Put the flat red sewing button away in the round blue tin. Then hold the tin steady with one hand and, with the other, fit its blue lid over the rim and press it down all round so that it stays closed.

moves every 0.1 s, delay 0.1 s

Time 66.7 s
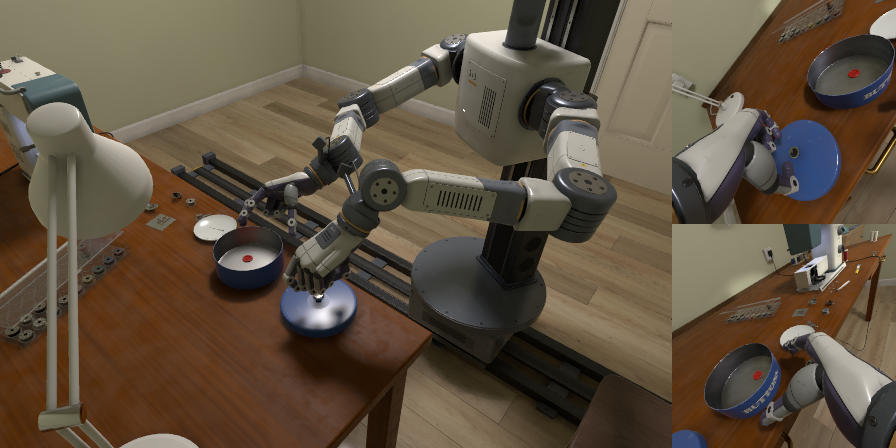C538 R464653444470557424407500537096t515488623i524605624m506606625r490540566l479539560e517636553 L493650396500600500592500539025t516481606i516426608m506456574r490460566l478461560e598612404

R500501499 L499506501
hold
hold
hold
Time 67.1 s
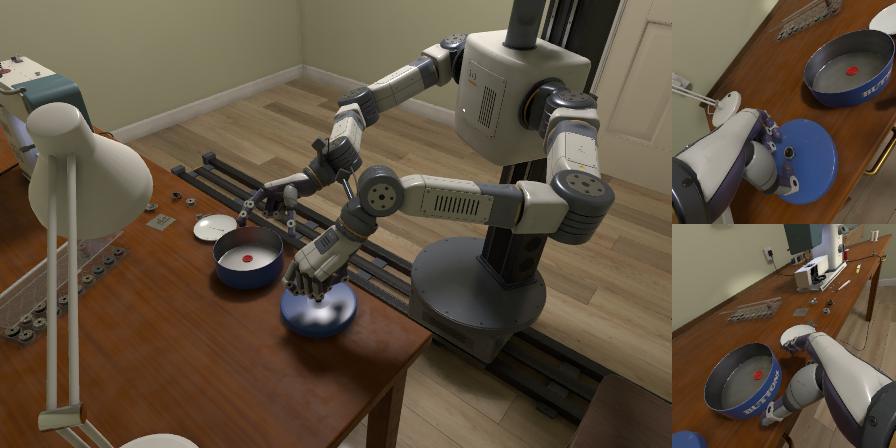C538 R464653444470557424407500537096t515488623i524605624m506606625r490540566l479539560e517635552 L492652396500600500592500540025t516481606i516426608m506456574r490460566l478461560e597613404

R498505495e501495495 L501506499t501496500i501504500
R496510490e502489490 L501512499t500498500i500502500m500500499l501500499
R496510487e504489487 L501515498t500496500i500503500m501500500l501500500
R496507488e505491487 L501512499t500499500m500500499
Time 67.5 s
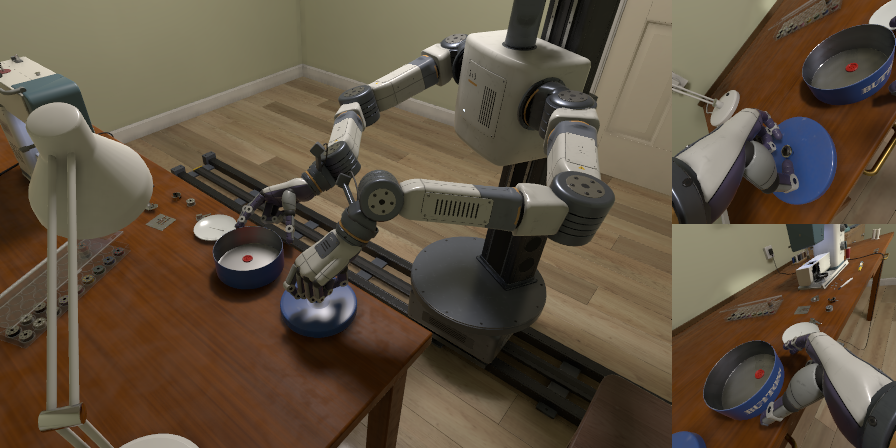C538 R463656441470557424407500537096t515488623i524605624m506606625r490540566l479539560e517633550 L493655396500600500592500540021t517479606i517428607m506456574r490460566l479461559e598614404

R496503491e505492489 L500509500t500498500i500501500m500500501
R497501494e503492491 L500506500t500500499i500503500m499500500
L500504500t500501500i500501500m500500501
Lt501500500
